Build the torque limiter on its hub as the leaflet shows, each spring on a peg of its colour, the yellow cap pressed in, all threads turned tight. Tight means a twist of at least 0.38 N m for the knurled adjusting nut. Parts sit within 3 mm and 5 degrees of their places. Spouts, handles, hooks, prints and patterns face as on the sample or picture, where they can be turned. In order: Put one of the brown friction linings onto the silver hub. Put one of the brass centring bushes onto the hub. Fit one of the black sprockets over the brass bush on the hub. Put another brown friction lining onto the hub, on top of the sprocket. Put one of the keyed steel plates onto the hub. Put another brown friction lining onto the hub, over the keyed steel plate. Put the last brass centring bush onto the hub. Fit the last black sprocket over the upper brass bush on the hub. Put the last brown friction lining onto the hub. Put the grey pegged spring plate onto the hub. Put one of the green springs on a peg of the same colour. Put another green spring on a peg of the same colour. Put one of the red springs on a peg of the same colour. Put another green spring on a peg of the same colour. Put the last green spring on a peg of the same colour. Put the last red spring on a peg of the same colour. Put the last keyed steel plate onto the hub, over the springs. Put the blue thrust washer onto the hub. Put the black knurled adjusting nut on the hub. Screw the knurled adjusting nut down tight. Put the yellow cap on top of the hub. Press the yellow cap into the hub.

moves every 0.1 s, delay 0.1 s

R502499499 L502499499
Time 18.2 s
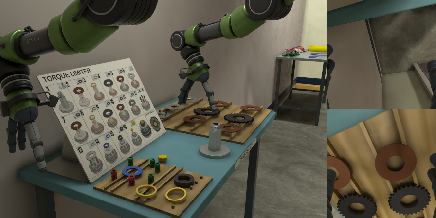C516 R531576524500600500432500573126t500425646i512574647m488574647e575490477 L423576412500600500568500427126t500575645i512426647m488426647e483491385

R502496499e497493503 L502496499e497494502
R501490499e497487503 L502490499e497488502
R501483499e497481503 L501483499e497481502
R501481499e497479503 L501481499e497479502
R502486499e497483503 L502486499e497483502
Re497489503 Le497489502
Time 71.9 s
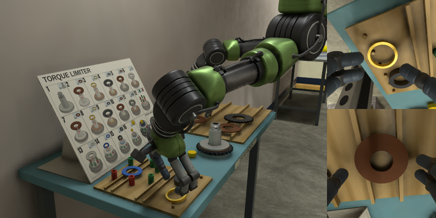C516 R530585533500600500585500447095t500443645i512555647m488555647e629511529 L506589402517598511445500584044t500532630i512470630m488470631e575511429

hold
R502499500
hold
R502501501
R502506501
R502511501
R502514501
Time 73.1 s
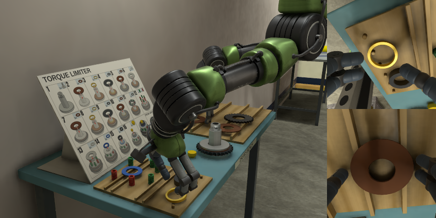C516 R530592533500600500585500447095t500443645i512555647m488555647e628511529 L506589402517598511445500584044t500532630i512470630m488470631e575511429

hold
R501500500t500505500i500496500m500496500
R501501500t500511500i500489500m500489500
Rt500504500i500497500m500497500
Rt500503500i500498500m500498500
Rt500503500i500498500m500498500
Rt500508500i500494500m500494500
R501499501t500511500i500491500m500491500
R501497500t500511500m500491500
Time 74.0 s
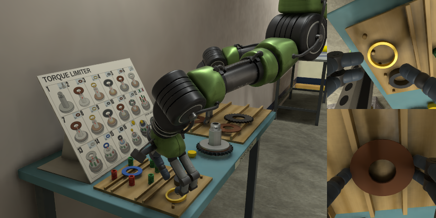C516 R530592533500600500585500447082t500450645i512549646m488550646e628511529 L506589402517598511445500584044t500532630i512470630m488470631e575511429

R501492500t500512500i500490500m500490500
R502485498
R503480488t500511500
R505477475
R508476459
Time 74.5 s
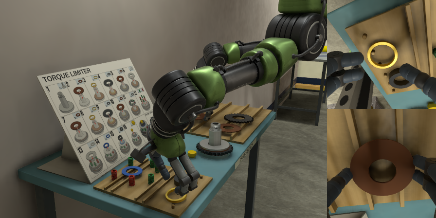C516 R531587531500600500585500447081t500451645i512549646m488549646e629511529 L506589402517598511445500584044t500532630i512470630m488470631e575511429

R510477446
R512478435
R512478427
R513478423
R513478422
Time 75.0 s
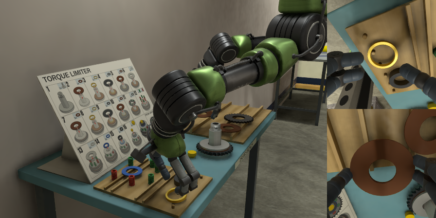C516 R534577504500600501585501447081t500451645i512549646m488549646e628511527 L506589402517598511445500584044t500532630i512470630m488470631e575511429

R513478425
R513480429
R512484437
R510490446
R508499461
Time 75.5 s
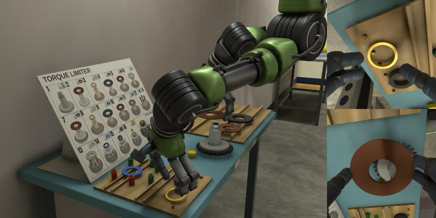C516 R538570475500600501585501447081t500451645i512549646m488549646e621510520 L506589402517598511445500584044t500532630i512470630m488470631e575511429

R506505474
R504507486
hold
hold
hold
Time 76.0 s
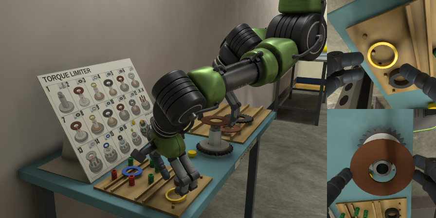C516 R539572468500600500585500447081t500451645i512549646m488549646e618509516 L506589402517598511445500584044t500532630i512470630m488470631e575511429

hold
R500503500 L501504501500500501500
R500506500 L502508501
R500511500 L502512502
R501513500 L503514502500500501500
R501516500 L503513502
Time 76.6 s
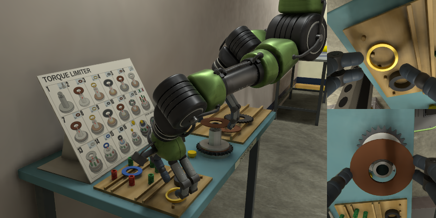C516 R539574468500600500585500447081t500451645i512549646m488549646e618509516 L507592402516598511445500584044t500532630i512470630m488470631e575511429

R501519500 L503511502
R501522501
R501523501 L502503501
R501523501
R502522500t500512499i500493500m500489500
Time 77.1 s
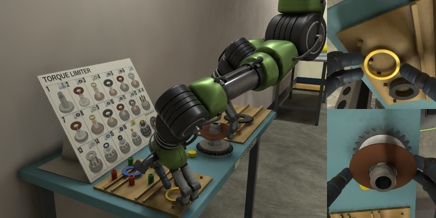C516 R538582468500600500585500447076t500453645i512544646m488548646e617509515 L507596403516598511445500584044t500532630i512470630m488470631e575511428

R502517500t500497500i500503500m500501500
R502513500t500493500
hold
R501499501t500497500m500504500
Ri500504501m500504501
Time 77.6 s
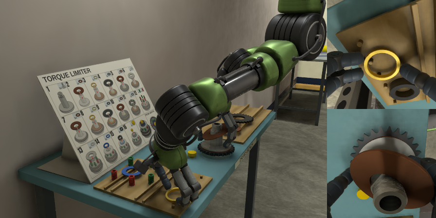C516 R538588468500600500585500447069t500455645i512541646m488541646e615508514 L507596403516598511445500584044t500532630i512470630m488470631e575511428

Rm500505501
Ri500504500
R502500500i500503500
Rt500499500i500503500m500504500
R502499500t500490500i500509500m500513499
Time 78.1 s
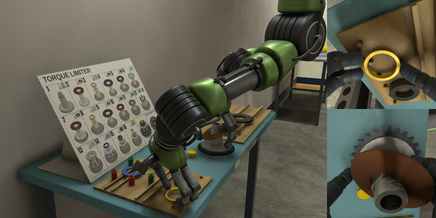C516 R538588468500600500585500447074t500454645i512546647m488545647e616508514 L507596403516598511445500584044t500532630i512470630m488470631e575511428

Rt500484500i500515500m500522499
Rm500522498
Rm500508500
Rm500498500
Ri500501500
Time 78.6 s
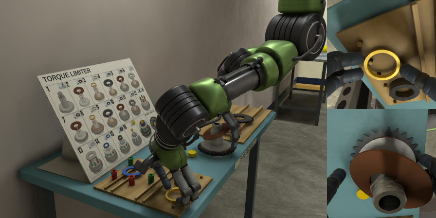C516 R539588468500600500585500447107t500439645i512560647m488566646e616508514 L507596403516598511445500584044t500532630i512470630m488470631e575511428

hold
R501499501
R501494501
R501487501
R501481500
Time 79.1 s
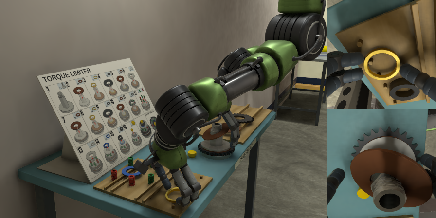C516 R538586468500600500585500447105t500439645i512561647m488561646e616509514 L507596403516598511445500584044t500532630i512470630m488470631e575511428

R502477500
R502475500
R502474501
R502476501
R502479501
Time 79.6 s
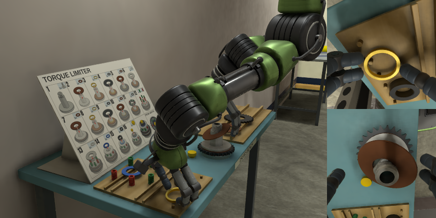C516 R539577468500600500585500447105t500439645i512561647m488561646e618509516 L507596403516598511445500584044t500532630i512470630m488470631e575511428

R501485500
R501491500
hold
hold
hold
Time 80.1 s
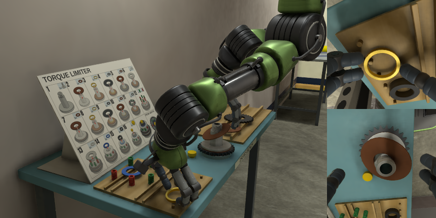C516 R539573468500600500585500447105t500439645i512561647m488561646e618509516 L507596403516598511445500584044t500532630i512470630m488470631e575511428

hold
hold
hold
R501499501
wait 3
R506501509t500494500i500505500m500505500 L501490502500501499500
R510503518 L502481505500502498500
R516505531 L507474518499504497500
R521507541 L514473533499505496500
R526508552 L522474550499506494500
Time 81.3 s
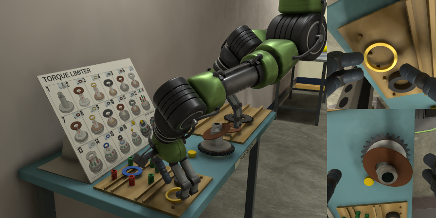C516 R542574474500600500585500447116t500433645i512566647m488566646e624511522 L508590406518598510448501585044t500532630i512470630m488470631e578511431

R530510560 L529476561499507493500
R533511566 L533477568500507492500
R535512569 L534477571500508492500
R536513571 L534476573501508491500
R536512571 L534476573501508491500
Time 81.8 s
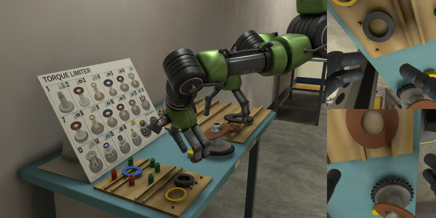C516 R553578497500600500585500447116t500433645i512566647m488566646e640511534 L519582428528596506456507589044t500532630i512470630m488470631e592510436

R535512568 L534477571501507491500
R532511564 L533479568501507492500
R528510556 L529481560501506493500
R524508548 L524484552501505494500
R519506536 L519488540502504495500
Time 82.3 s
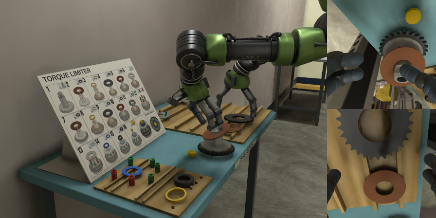C516 R567583524500600499585499447116t500433645i512566647m488566646e662506537 L533572456539592501467513594044t500532630i512470630m488470631e602509430

R514505527 L514491530502503496500
R508503516 L508495518
R504501508
hold
hold
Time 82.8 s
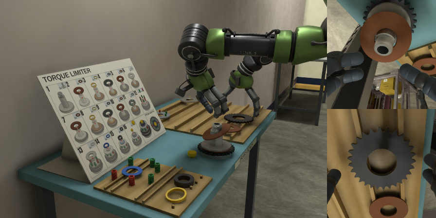C516 R573585535500600500585500447116t500433645i512566647m488566646e670503532 L539569468544590501472513595044t500532630i512470630m488470631e602508425

hold
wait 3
R500500499 L499500499
hold
hold
R500500500
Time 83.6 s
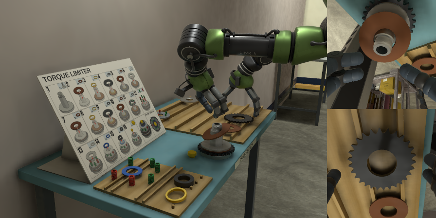C516 R573585535500600500585500447116t500433645i512566647m488566646e670504532 L539569468544590501472513595044t500532630i512470630m488470631e601509426

hold
R500500500
hold
Lt500502502i500498502m500498502
Lt500512510i500489510m500489510
Lt500527516i500473516m500473516
Lt500536514i500467514m500467514
Lt500531507i500471507m500471507
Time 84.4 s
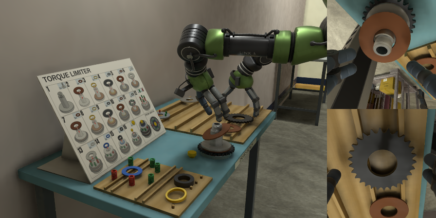C516 R573585535500600500585500447116t500433645i512566647m488566646e670504532 L539569468544590501472513595093t500556645i512446646m488446646e601509426

Lt500518501i500484502
Lt500508499i500490499m500490499
hold
hold
L501504500500500499500t500492500i500509500m500509500
L501507500t500488500i500512500m500512500
